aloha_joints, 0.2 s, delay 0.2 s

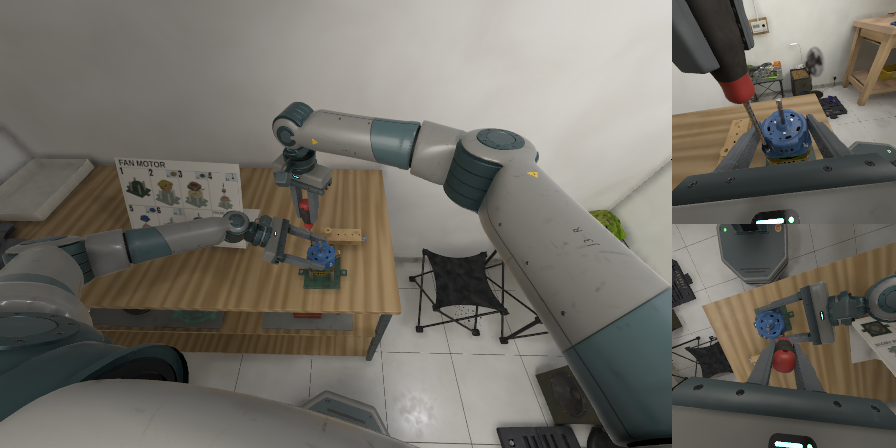R joints 85 -14 -93 69 -95 86 -86, 552 228 1114, 0 0 -100, 18 98 0, 31. L joints 31 58 -63 99 125 -33 96, 531 188 973, 23 -85 -47, -97 -26 0, 83. Torso joints 923. Base. Head 16 51. Camera 130 25 1642, 61 18 -78, 28 -96 0
[0.536, 1.005, -1.100, 1.731, 2.182, -0.574, 1.684, 0.64, 1.476, -0.241, -1.623, 1.210, -1.650, 1.508, -1.508, 0.24, 0.923, 0.000, 0.000, 0.000, 0.283, 0.883]

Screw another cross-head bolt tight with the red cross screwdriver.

[0.537, 1.005, -1.101, 1.731, 2.181, -0.574, 1.685, 0.57, 1.483, -0.242, -1.632, 1.211, -1.639, 1.503, -1.884, 0.00, 0.923, 0.000, 0.000, 0.000, 0.285, 0.883]
